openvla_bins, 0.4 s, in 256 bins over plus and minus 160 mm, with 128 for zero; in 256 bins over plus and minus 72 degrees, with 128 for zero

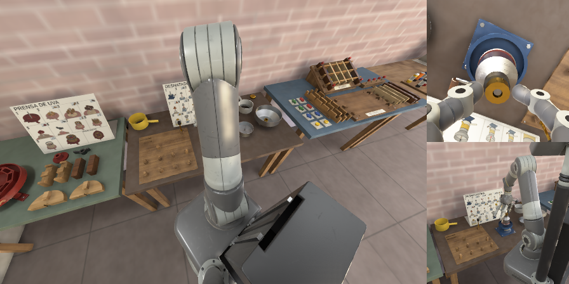R 11 -130 848, -1 60 80, -78 49 -38, 35, tips 0 -30 176, 30 122 160, 0 28 178, -30 125 157. Base. Camera 793, 0 -59 -80

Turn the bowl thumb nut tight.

128 128 128 128 120 118 21 128 129 128 128 128 128 128 125 128 128 128 128 128 128 128
